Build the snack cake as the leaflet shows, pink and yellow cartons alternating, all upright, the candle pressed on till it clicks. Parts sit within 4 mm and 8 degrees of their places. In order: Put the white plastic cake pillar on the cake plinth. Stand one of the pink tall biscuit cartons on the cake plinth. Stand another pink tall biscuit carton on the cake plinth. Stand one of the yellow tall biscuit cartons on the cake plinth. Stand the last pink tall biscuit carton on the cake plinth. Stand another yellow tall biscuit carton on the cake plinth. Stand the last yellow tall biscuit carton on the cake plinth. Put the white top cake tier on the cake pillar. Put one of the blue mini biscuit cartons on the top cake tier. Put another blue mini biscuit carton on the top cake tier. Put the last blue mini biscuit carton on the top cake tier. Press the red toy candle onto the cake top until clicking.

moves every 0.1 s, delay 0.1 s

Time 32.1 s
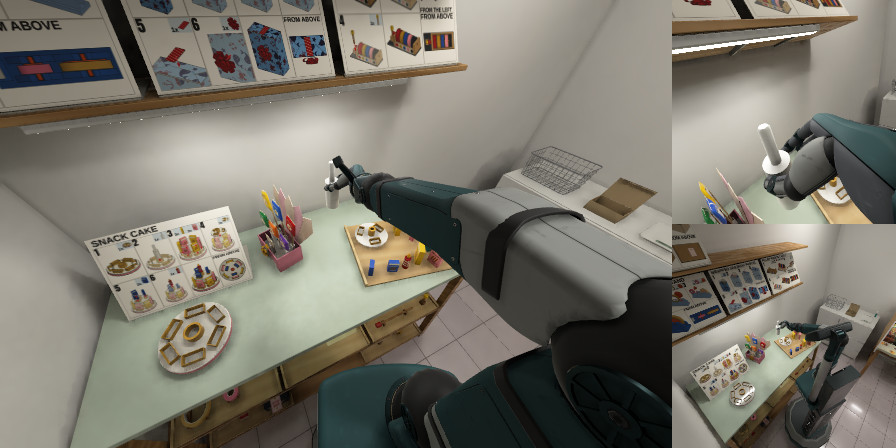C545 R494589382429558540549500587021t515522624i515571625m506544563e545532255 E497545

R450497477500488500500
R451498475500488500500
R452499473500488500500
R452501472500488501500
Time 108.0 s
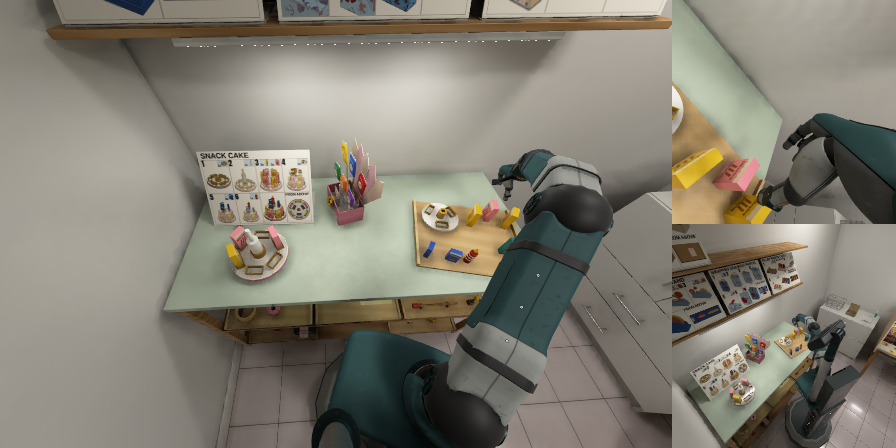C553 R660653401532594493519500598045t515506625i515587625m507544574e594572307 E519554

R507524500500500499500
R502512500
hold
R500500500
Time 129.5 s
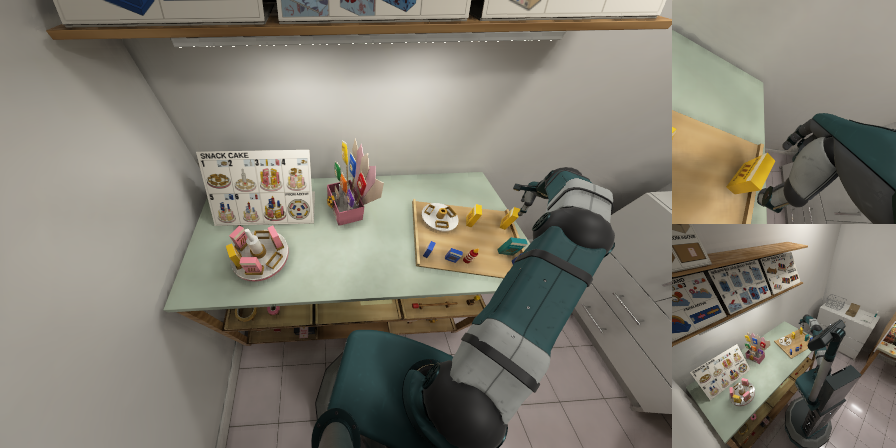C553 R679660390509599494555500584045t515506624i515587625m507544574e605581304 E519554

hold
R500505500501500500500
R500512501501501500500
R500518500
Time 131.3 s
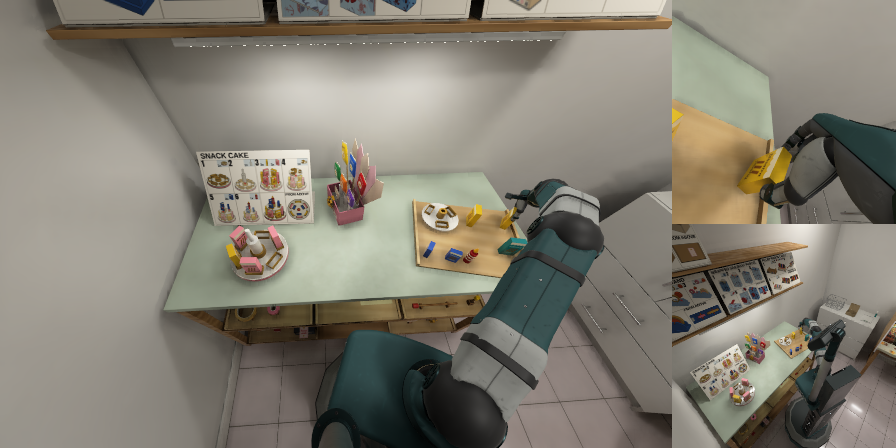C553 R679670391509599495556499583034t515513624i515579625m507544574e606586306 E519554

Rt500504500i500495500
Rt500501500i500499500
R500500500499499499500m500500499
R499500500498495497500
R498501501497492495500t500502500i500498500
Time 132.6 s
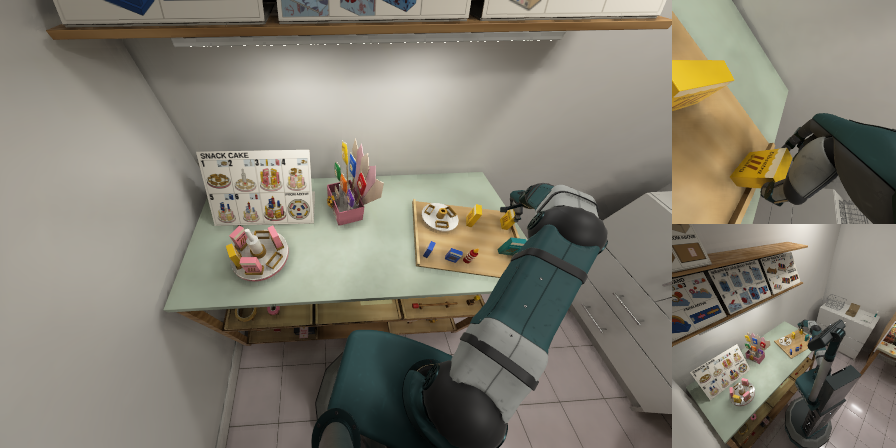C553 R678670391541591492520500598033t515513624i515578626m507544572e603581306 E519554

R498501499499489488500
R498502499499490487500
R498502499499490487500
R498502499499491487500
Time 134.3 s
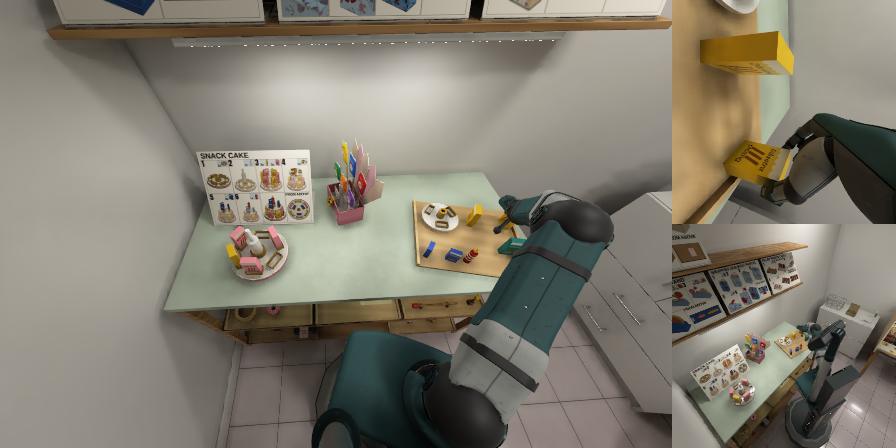C553 R677671390572569506492499600033t514513624i515578626m507544572e601577305 E519554

R500488500t500491500i500510500m500500501
R500479500501501500500t500495500i500508500
R501479500504504504500i500504500m500500502
R502486500507508509500t501500500
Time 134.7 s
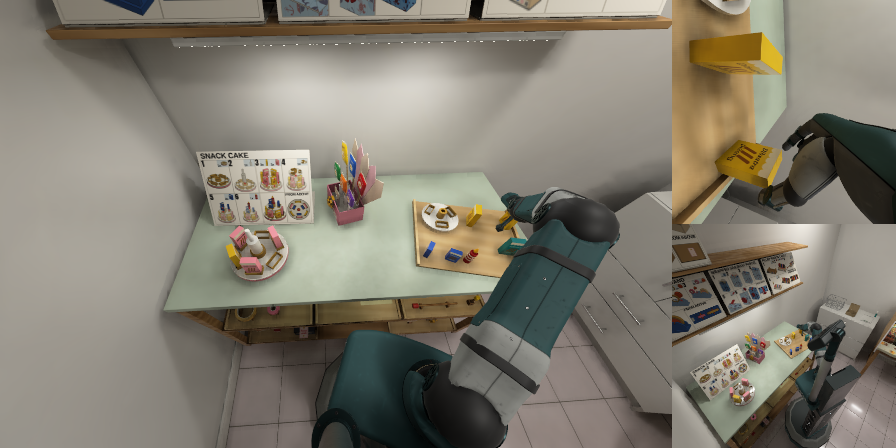C553 R677665390572569506493498600045t514506625i515587626m507544573e600573304 E519554

R503492499508510511500
R503495499509510511500
R503495499510511511500
R504496499510511511500
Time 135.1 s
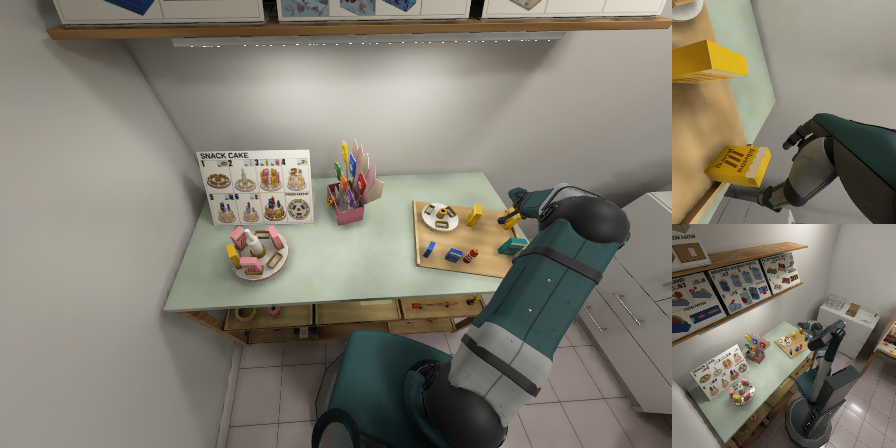C553 R678662390561579506509486599045t515506625i515588626m507544574e600572302 E519554

R504497499510511511500
R503498499509510511500
R502498499509510511500
R502497499510511511500
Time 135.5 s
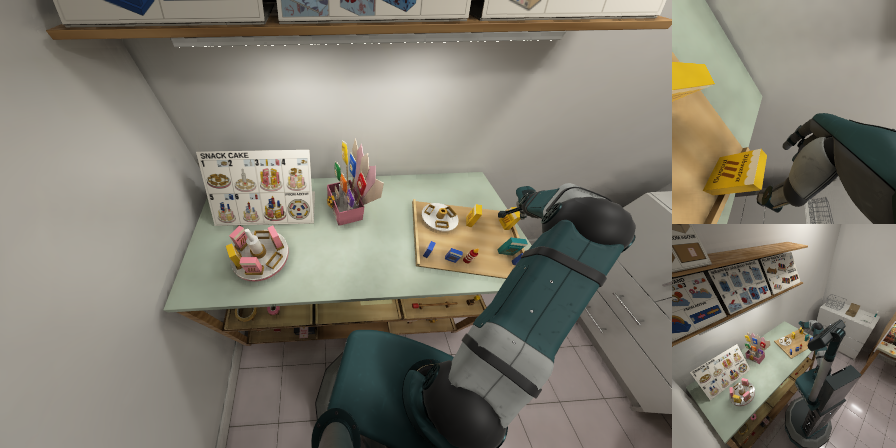C553 R679661390548587509528475593045t515506625i515588626m507544574e601572301 E519554

R503497499510511511500
R503498498510510511500
R503499498510510511500
R503498498510510511500
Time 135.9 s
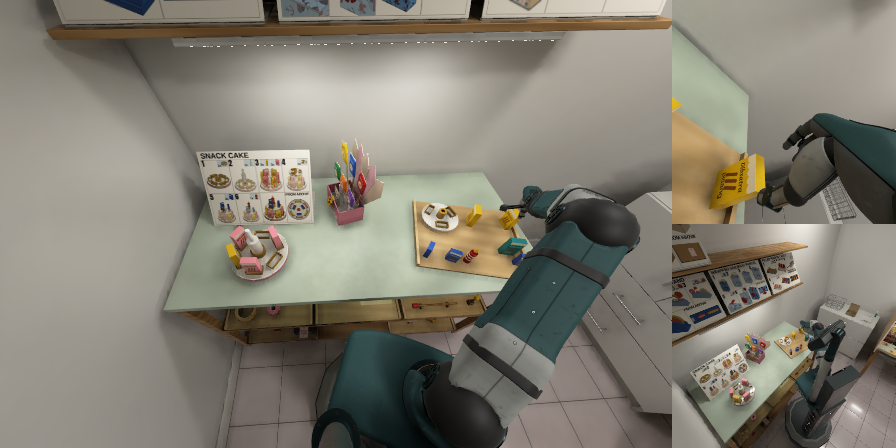C553 R680660390535592516547468582045t515506625i515588626m507544574e602571301 E519554

R503498498510510511500
R503498498510510511500
R503499499510510511500
R503499499510510510500
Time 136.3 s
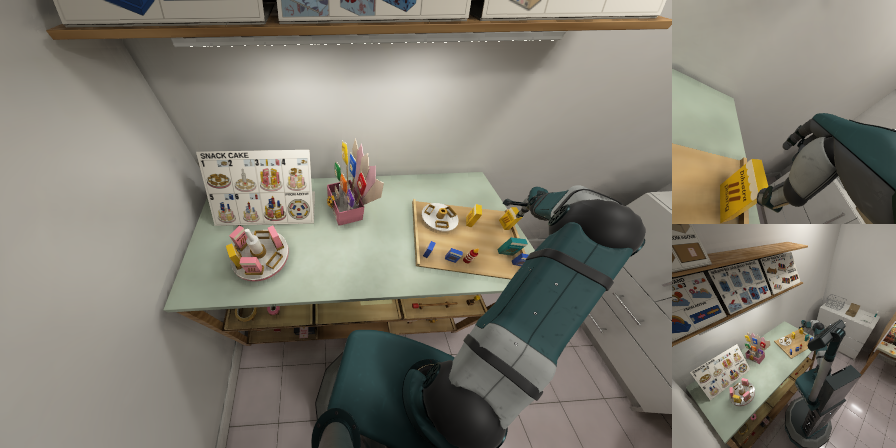C553 R680660389523594525564466569045t515506625i515588626m507544574e602571300 E519554

R503499498510510510500
R503499497510511511500
R503499497510511511500
R503499498510510510500
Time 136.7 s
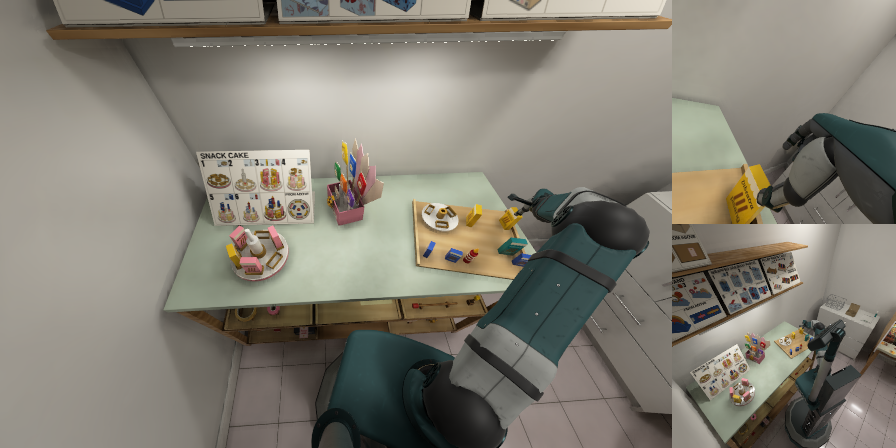C553 R681659389513592536579468552045t515506625i515588626m507544574e603571299 E519554

R503499498510510510500
R502500498511511511500
R502500498511511511500
R502500498510510510500
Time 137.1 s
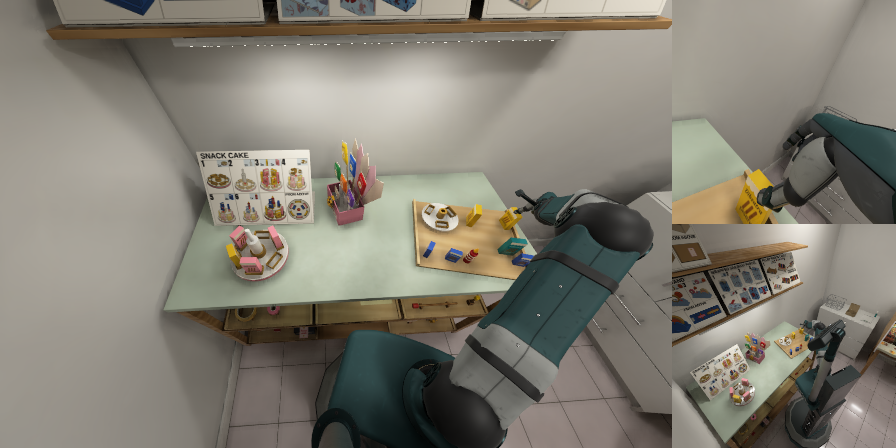C553 R682659389506587549591475534045t515506625i515588626m507544574e604571298 E519554

R502500498510510510500
R502500498510510511500
R502500498511510511500
R502500497511510510500
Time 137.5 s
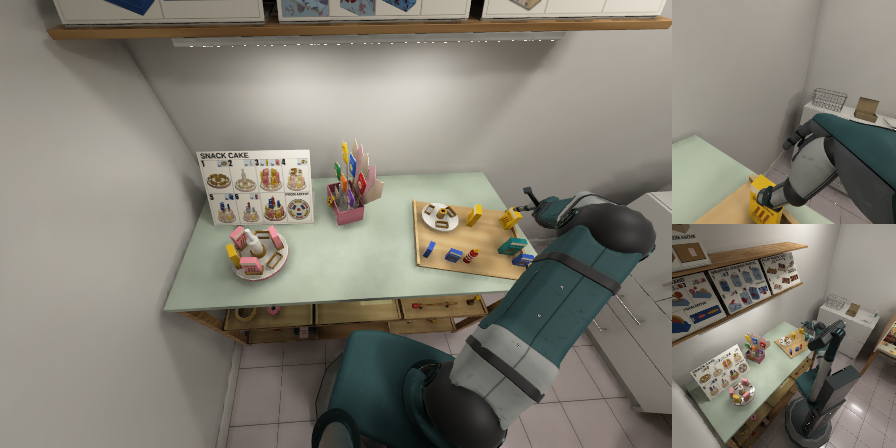C553 R682658388501579561598486517045t515506625i515588626m507544574e604571298 E519554

R502500497510510510500
R502501498509509509500
R501505499506506506500
R501508499504503503500
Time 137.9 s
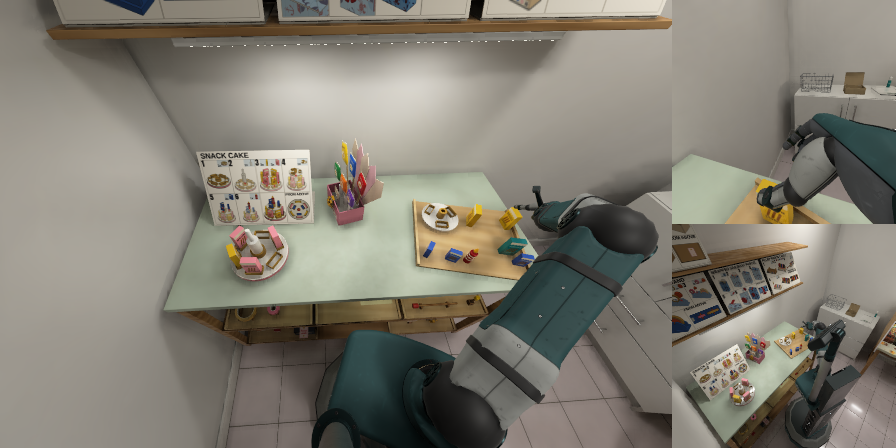C553 R683658388500569572600498502045t515506625i515588626m507544574e605572298 E519554

hold
hold
R500500500500500500500
hold
hold
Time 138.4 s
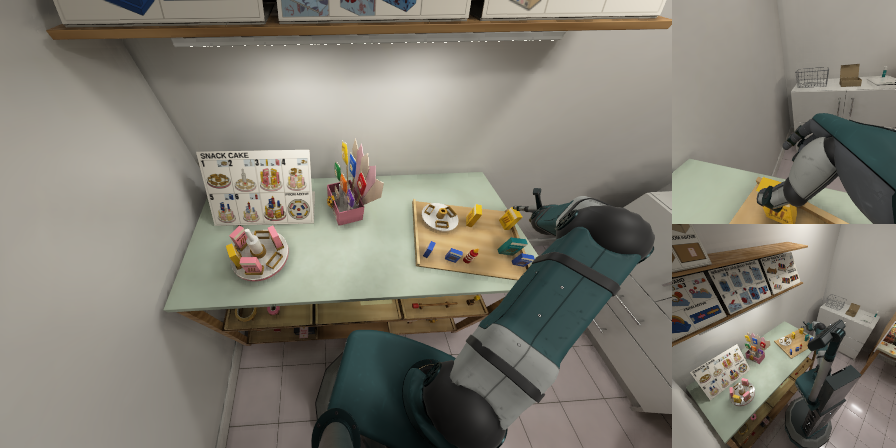C553 R683660388500567574600500500045t515506625i515588626m507544574e605573298 E519554

Rt500511500i501490500
hold
Rt500510500i500490500
Rt500508500
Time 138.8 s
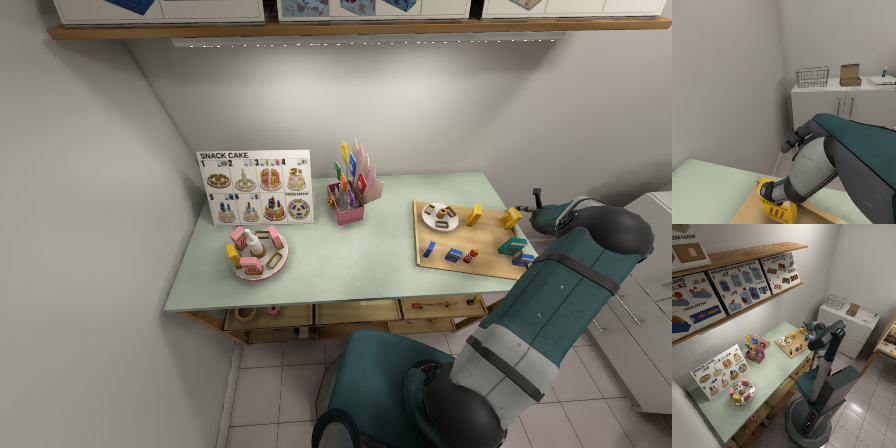C553 R683660388500567574600500500030t515516625i515578626m507544574e605573298 E519554

Rt500502500i500494500
Rt500502500
Ri500497499
Rt500502499i500497499m500500499
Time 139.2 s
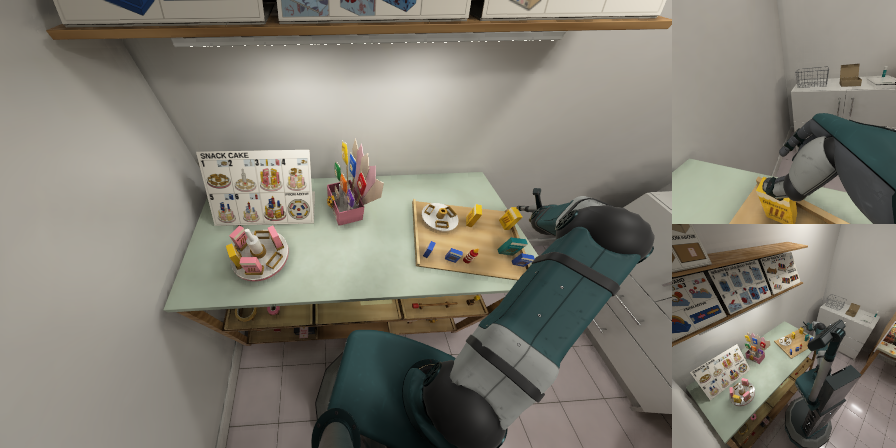C553 R683660388500567574600500500023t515520625i515571625m507544574e605573298 E519554

R497503500t500502500i499500500m499500500
R493507501502500501500i500501500
R491514501
R492520501502500500500
R494521500
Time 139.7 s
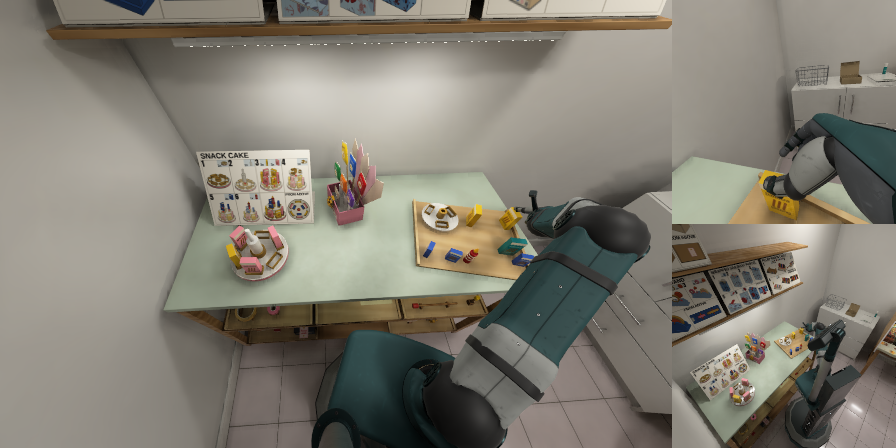C553 R681664388500566575600500500022t515521625i515572625m506544574e605575300 E519554

R497517500
R499510500
R500504501
hold
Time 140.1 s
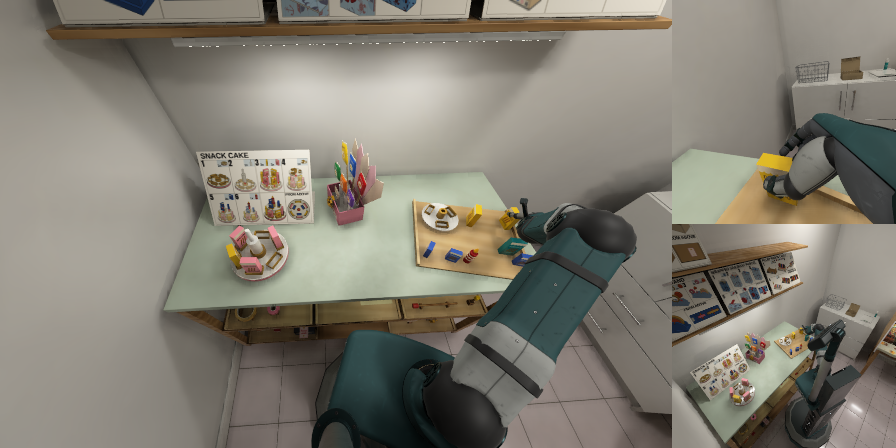C553 R679670388500565576600500500022t515521625i515572625m506544574e606578301 E519554

hold
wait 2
Rt500506500i500496501
hold
Rt500506500i500495500
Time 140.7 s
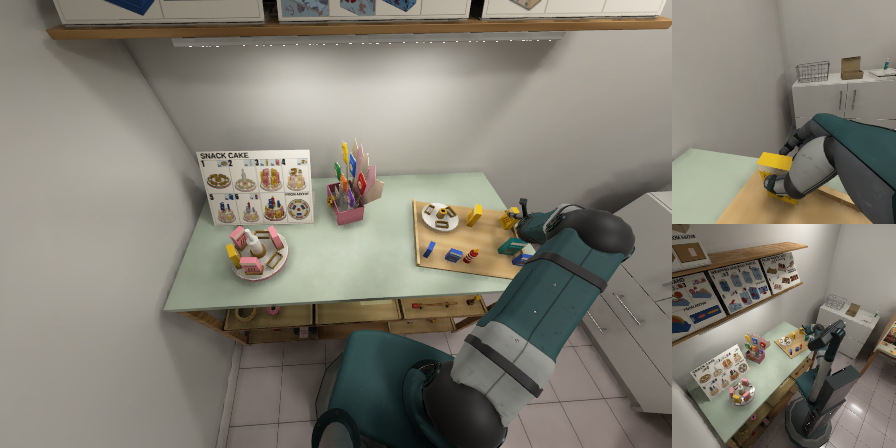C553 R679671388500565576600500500016t516526625i515570626m506544574e606578301 E519554

Rt500505500i500493500
Rt500505500i500493500
Rt499505500i500494500
Rt500502499i500496499
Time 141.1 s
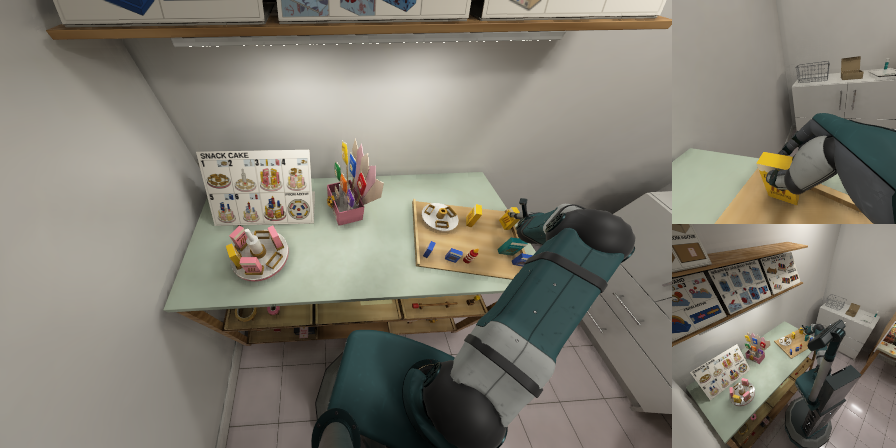C553 R679671388500565576600500500009t515530625i515564626m506544574e606578301 E519554

Rm500500499
R500500500498499500500
R500500500495498500500m500500498
R501499501492496500500
R501499502489494499500
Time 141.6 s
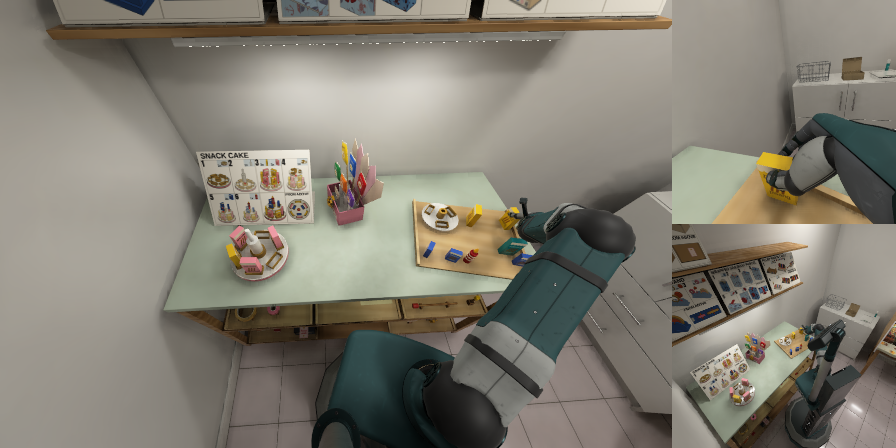C553 R679671388498569572600500502010t516529624i515563626m506544573e606577301 E519554

R501499502489494499500
R500499501492495500500
R500499501495497500500
hold
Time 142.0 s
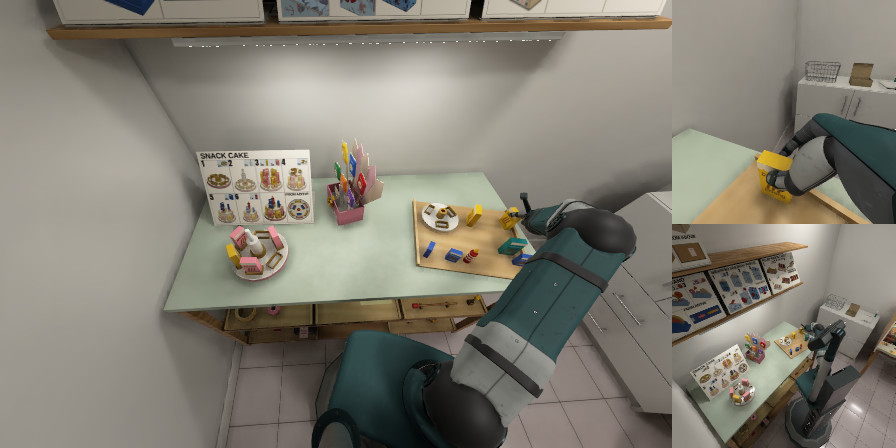C553 R679671389493578562599500510010t516529624i515563626m506544572e606577301 E519554

R500500500
hold
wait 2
Rt500507499i501495499m500499499
R500498500t500508498i501494498m500500497
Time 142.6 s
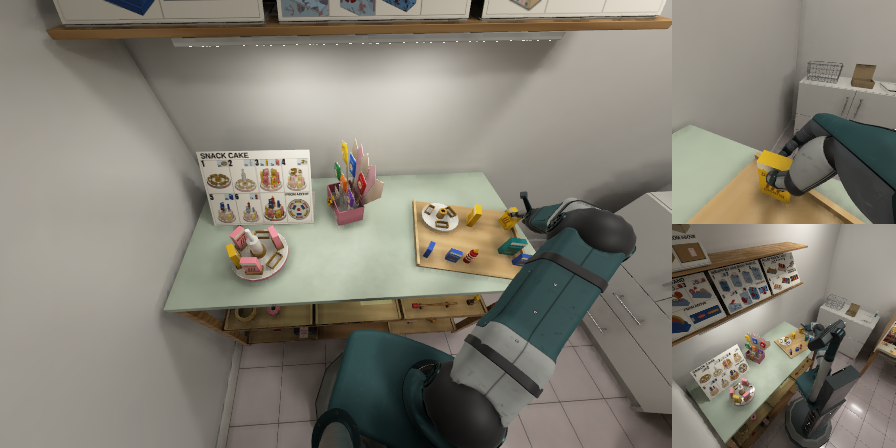C553 R679671389493579561599500511009t516529624i515563626m506544572e606577301 E519554

R500488500t500508498i501493498
R497477501500499499500m500500497
R483470505499496498500m500500497
R467469509498492497500m500500497
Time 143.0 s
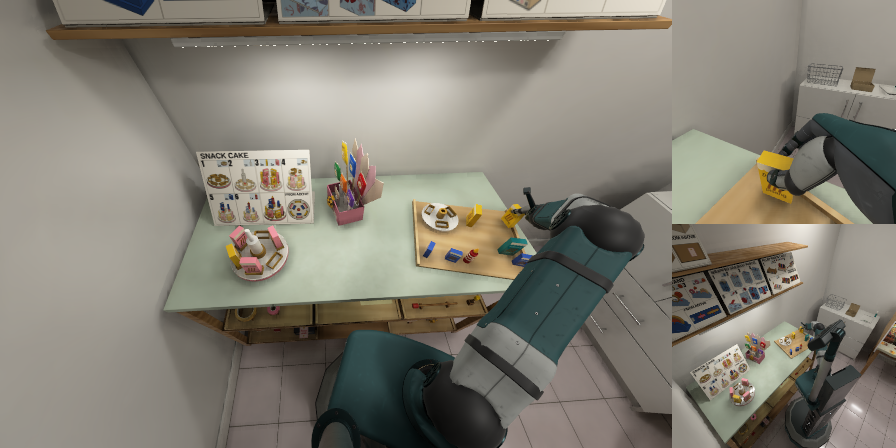C553 R676663390493579561599499513008t515530624i516563626m506544568e603572299 E519554

R458470511498490495500m500500497
R455471511498490495500
R454471510499490495500
R454471509499490495500
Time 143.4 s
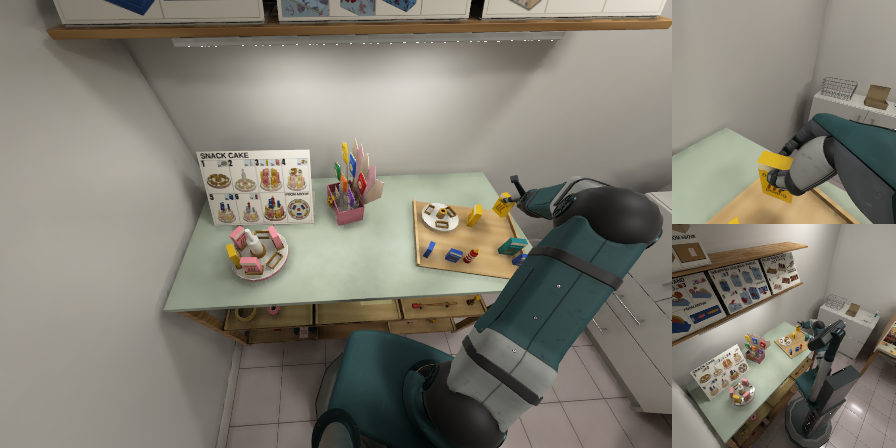C553 R658650393490581558596492527008t515530624i516563626m506544565e593559297 E519554

R453471508498489495500
R453471507498489495500
R453471506499489495500
R453471504499489495500
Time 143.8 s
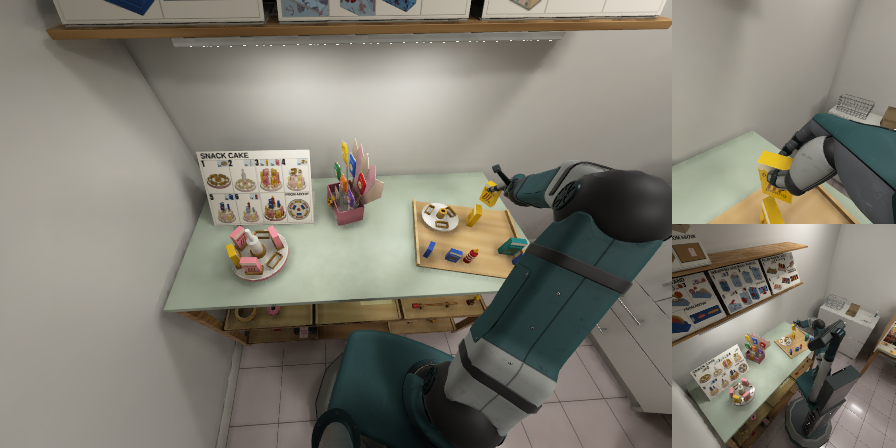C553 R639638396488583554590485542008t515530624i516563626m506544565e582549292 E519554

R452471502499489495500
R452471501499489495500
R453471500499489494500
R453471499500489494500
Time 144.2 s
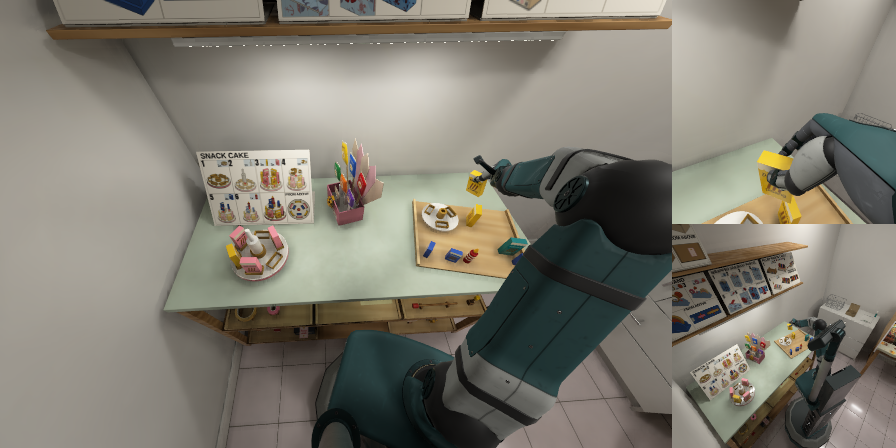C553 R620625395487585551580478556008t515530624i516563626m506544565e572541284 E519554

R453471498500489495500
R452472496500490496500
R452472496500490496500
R452472496500490496500
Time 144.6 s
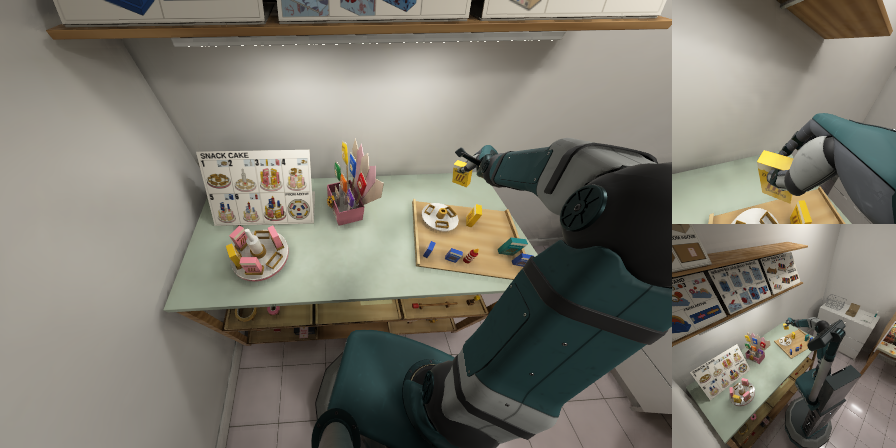C553 R600613394486586550569472567008t515530624i516563626m506544565e563534274 E519554

R452473495500490497500
R451475494501490498500
R451475494501491499500
R450476493501491501500
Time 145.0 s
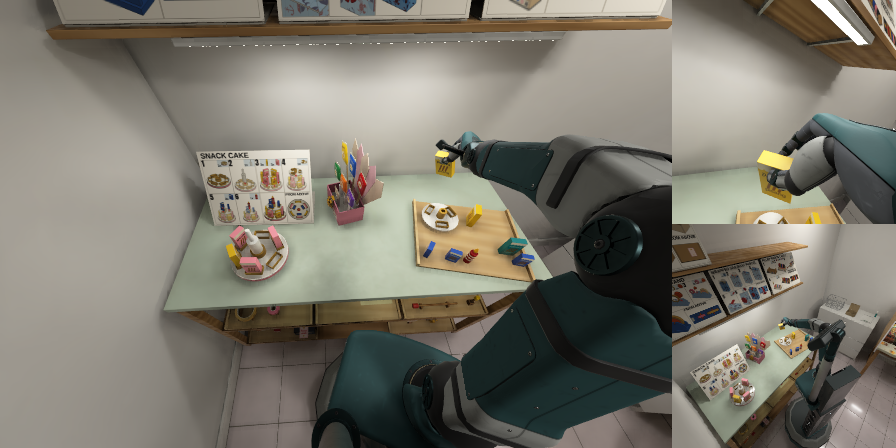C553 R580602391483586549557469576008t515530624i516563626m506544565e556531264 E519554

R450477493501492502500
R449479493501492503500t502507498m500501499
R448482493501492504500
R448484493501493506500
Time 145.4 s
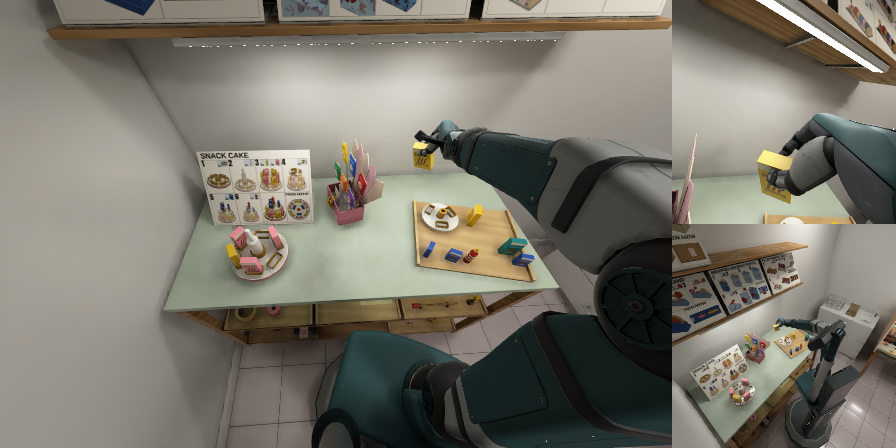C553 R559593387474584548549469581009t516530624i516563626m506545565e553529255 E519554

R447486493500494508500
R447488494499495510500
R447492494498496512500
R446495494498497514500
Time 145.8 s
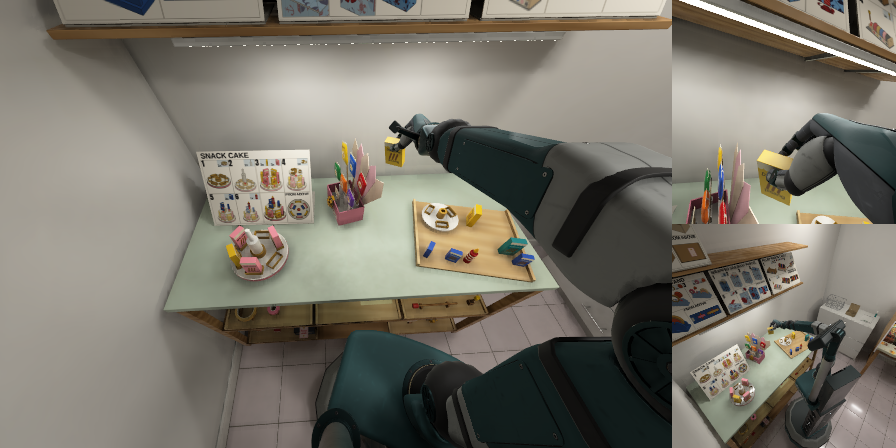C553 R537588384460580544547476585009t516530624i516563626m506545564e552529251 E519554

R445498495497498515500
R445502495495498516500
R446505495494499516500
R446507494494499515500
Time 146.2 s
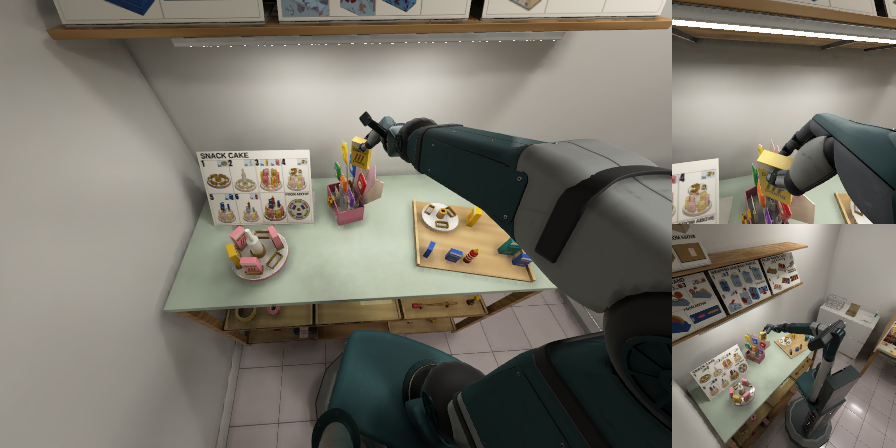C553 R515588382442572539548492587009t516530624i516563626m506545564e550529253 E519554

R446509493494498514500
R446511492494498512500t500507499
R447513492494497510500
R448516492494496508500
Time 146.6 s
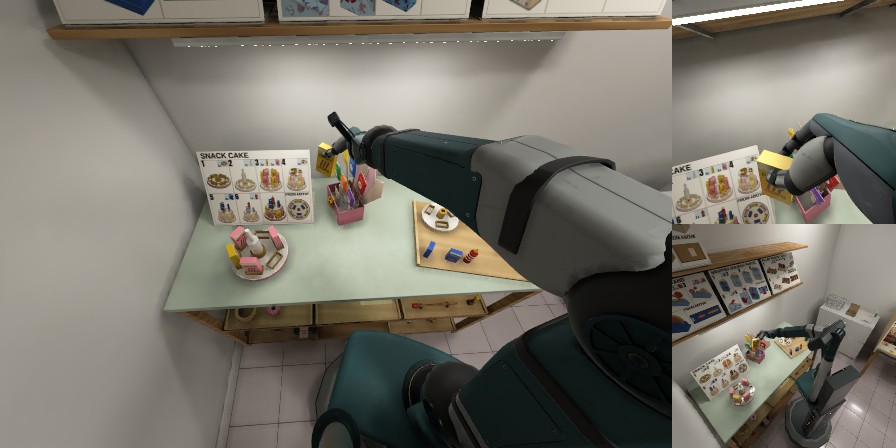C553 R492593379429564531546509589009t516530624i516562626m506545564e547530258 E519554

R449519492495495506500
R449521493496494503500
R451524494497492501500
R452526495499491499500
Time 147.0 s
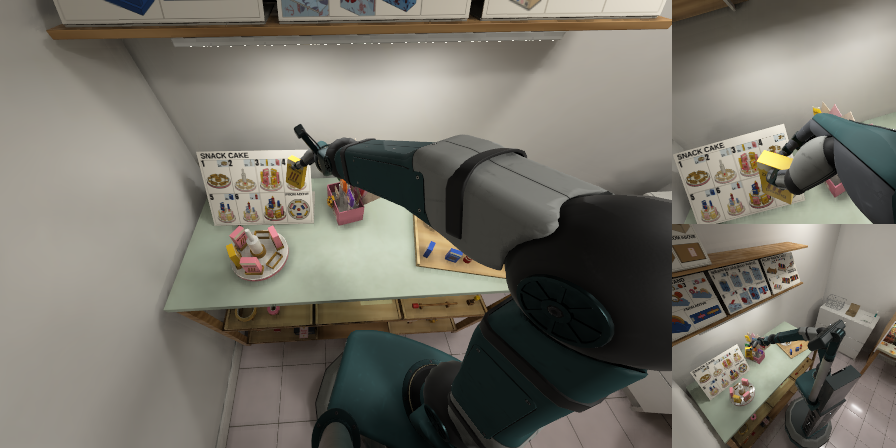C553 R471602376424562520537516591009t516530625i516563626m506545564e541532266 E519554

R454530496501490496500
R456532498502488494500
R458535500503487492500
R459535501504487491500
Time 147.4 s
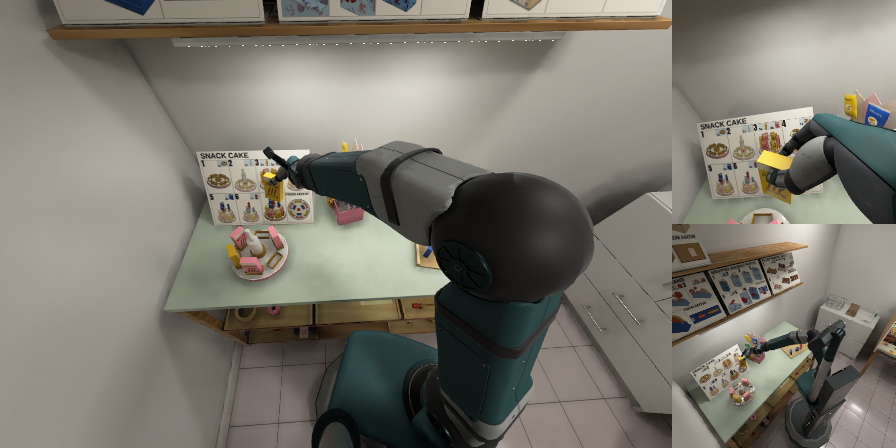C553 R452615375427568509523512597009t516530625i516563626m506545564e531538277 E519554

R460536501505486491500
R460536500505486491500
R462535499505487492500
R466532499505488493500
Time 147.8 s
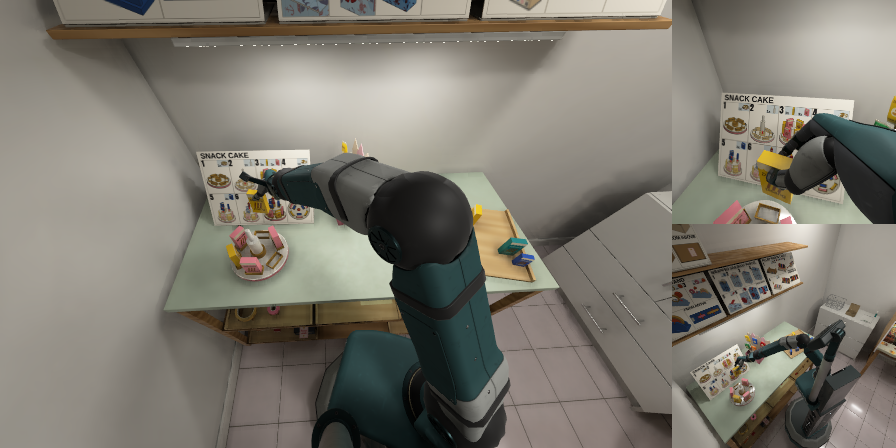C553 R436631374436577500504504600009t516530625i516563626m506545564e519547286 E519554

R477527499504492495500
R489521500502496497500
R497511500
hold
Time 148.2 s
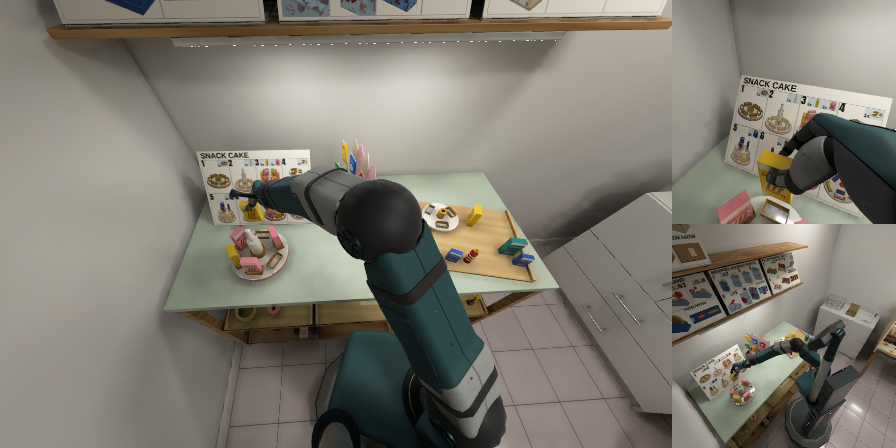C553 R429640374440580497496501600009t516530625i516563626m506545564e514552290 E519554

R500500500
hold
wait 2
R499508499500500501500
R498517499
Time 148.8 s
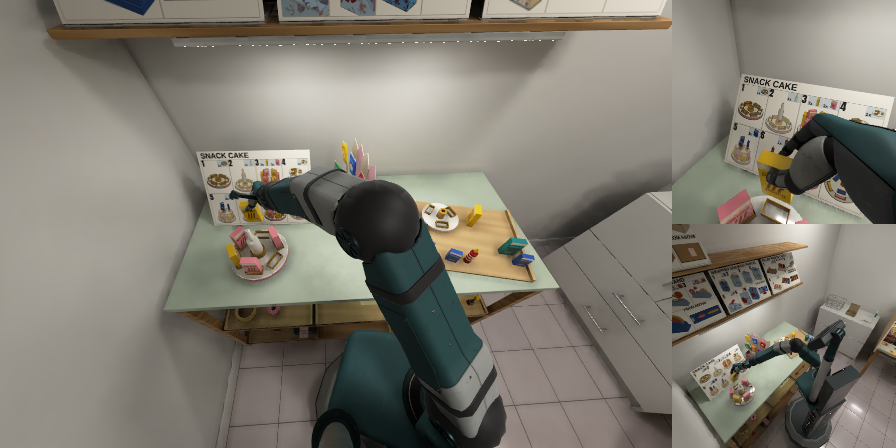C553 R429640374440580498496500600009t516530625i516563626m506545564e513553291 E519554

R498525500
R499530500
R500531500
R501530500
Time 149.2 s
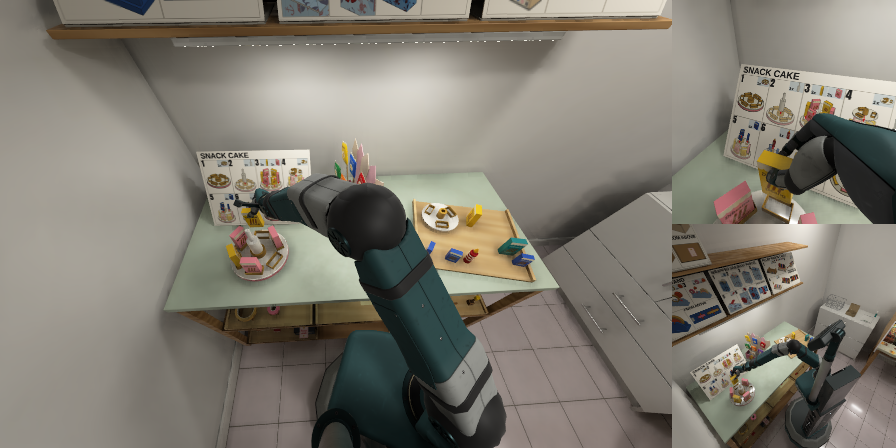C553 R428651374439579497496501600009t516530625i516563626m506545564e510558295 E519554

R501524500
R501518500
R501509500
hold
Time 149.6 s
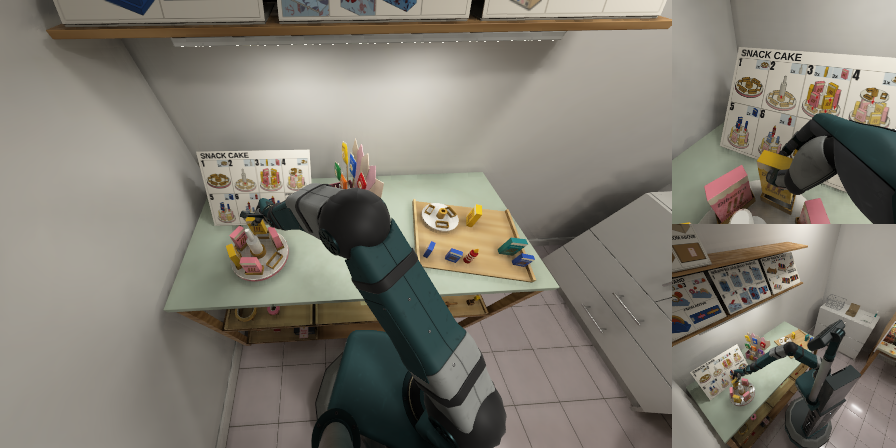C553 R428661374439579497496501600009t516530625i516563626m506545564e507562297 E519554

hold
R500499500
hold
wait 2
R501502500
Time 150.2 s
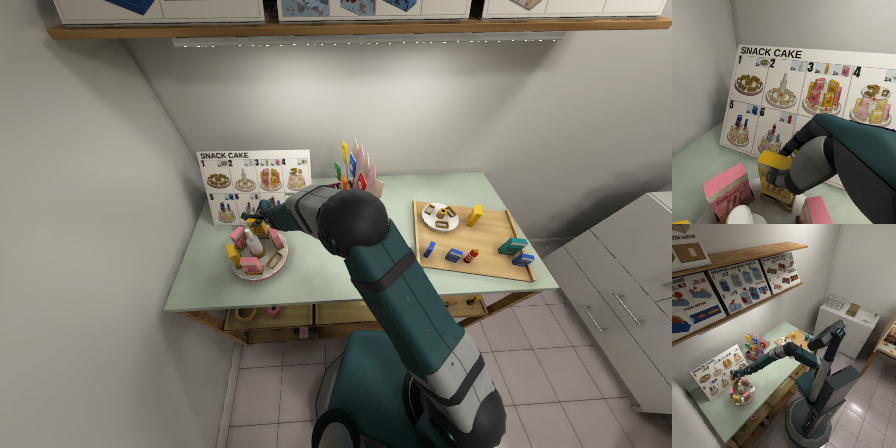C553 R428661374439579497496500600009t516530625i516563626m506545564e507562297 E519554

R501505500501500500500
R500507500
R500507500
R501507500
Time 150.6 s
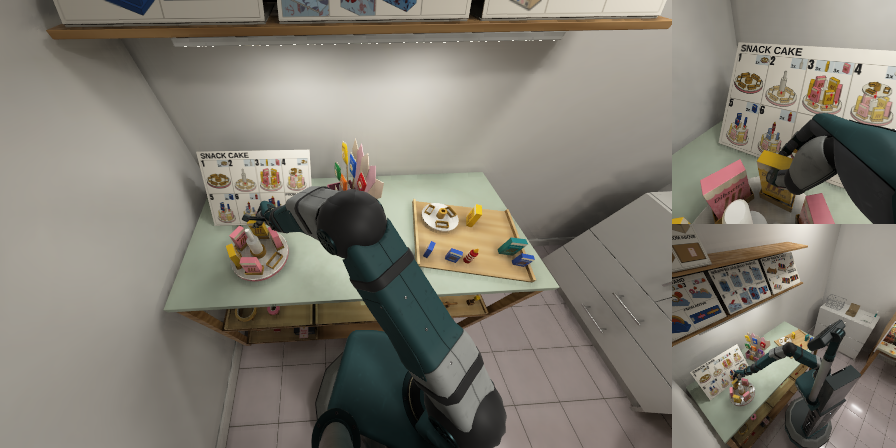C553 R428664374439579498496500600009t516530625i516563626m506545564e507564298 E519554

R502506500500500499500
R502506500
R501505500
R501503500
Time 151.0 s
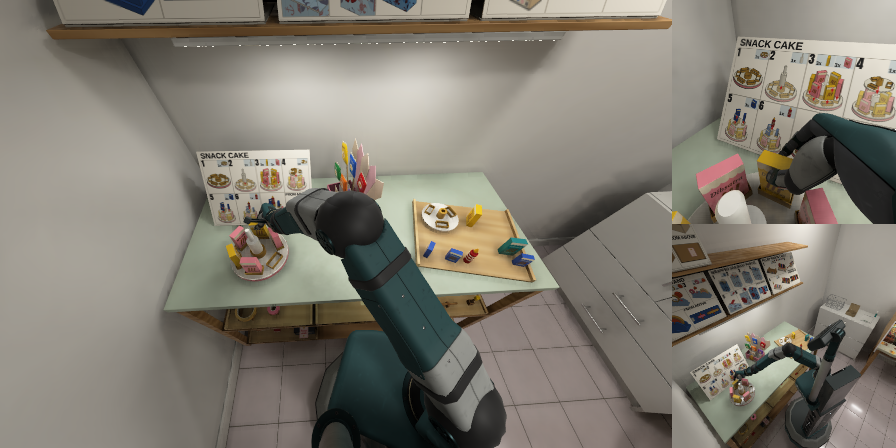C553 R429666374440580498496500600009t516530625i516563626m506545564e506565299 E519554

hold
Rt499507498
hold
hold
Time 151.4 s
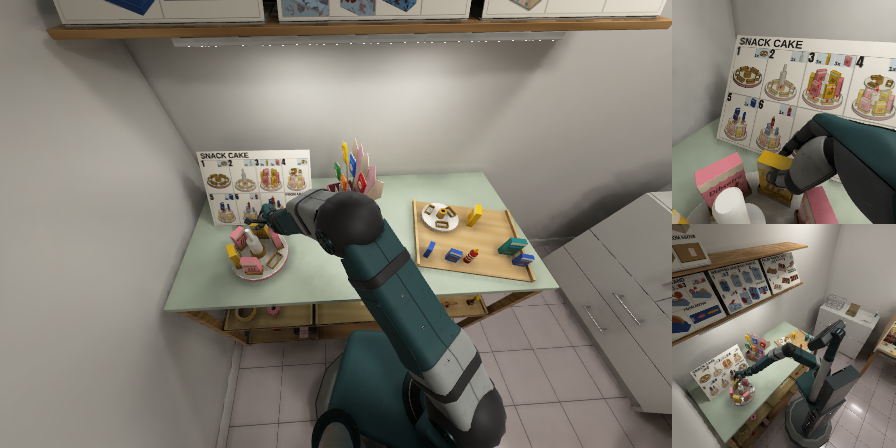C553 R429667374440580498496500600009t515530624i516563626m506545564e506565299 E519554

R500496500499500499500
R499493501497501499500
R498491502496501499500
R499492502496501498500
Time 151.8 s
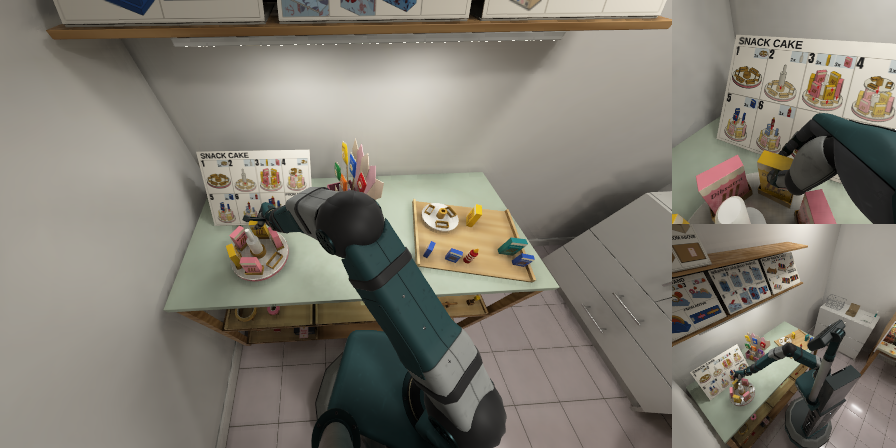C553 R429664374441580496497503600009t515530624i516563626m506545564e507564298 E519554

R500495501
hold
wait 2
Rt502507498
hold
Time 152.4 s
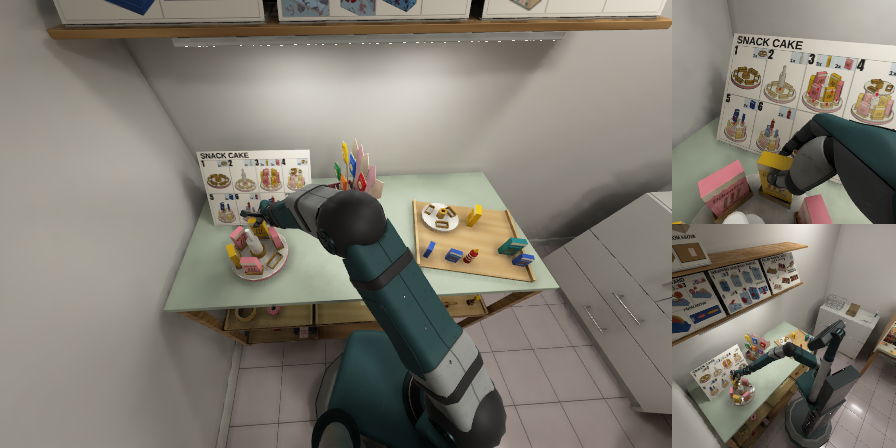C553 R429663375442581494498505600009t515530624i516563626m506545564e507564298 E519554

hold
R500501500500502503500
R501503500500504506500
R501505500500504505500
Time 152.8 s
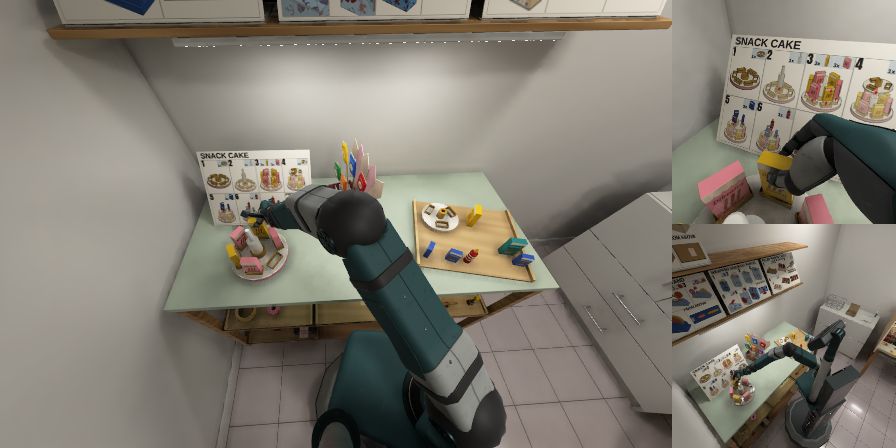C553 R429664375438579496500505600009t516530624i516562626m506545564e507564298 E519554

R501507500
R500509500
R500508500
R500508500
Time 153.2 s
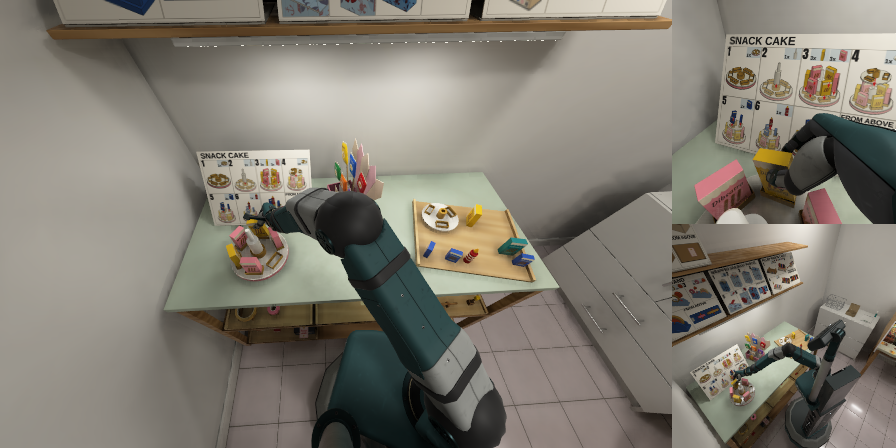C553 R429666375437577497501506600009t517530624i516562626m506545564e506566299 E519554

R501507500
R501505500500500500500
hold
hold
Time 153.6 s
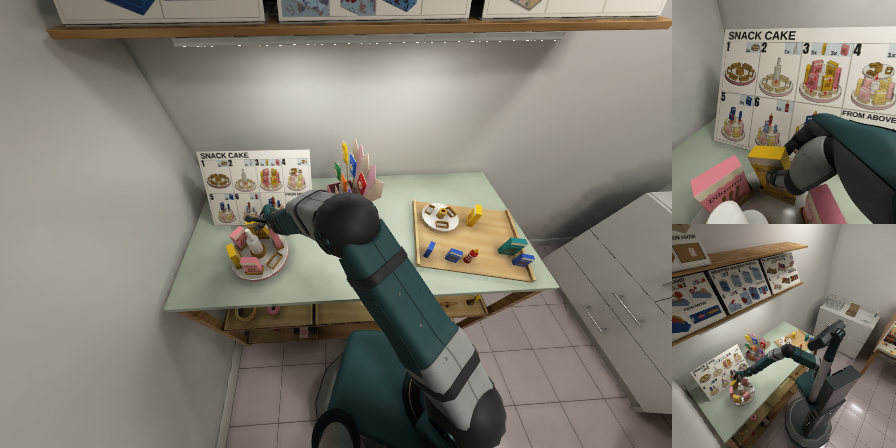C553 R429668375437577497501505600009t517530624i516562626m506545564e506567300 E519554

hold
hold
R503497500501502504500t499507498
R505495499501505508500
R507495498501506510500
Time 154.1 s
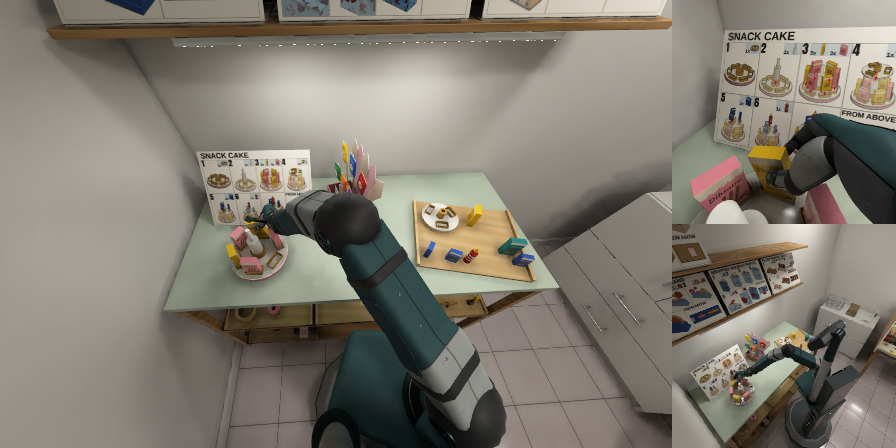C553 R429668375434575499504505600009t516530624i516562626m506545564e506566299 E519554

R506498498502506510500
R504499499501503507500
hold
R500499500500500501500
